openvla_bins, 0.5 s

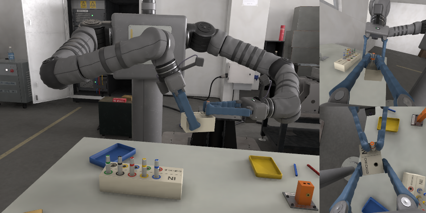R 93 42 782, 41 85 33, 19 28 -94, 59. L 149 5 771, -99 0 -13, -12 -28 95, 14. Camera 378, 2 -96 -28

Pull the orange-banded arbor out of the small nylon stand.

128 128 128 128 128 128 101 128 119 125 128 128 128 0
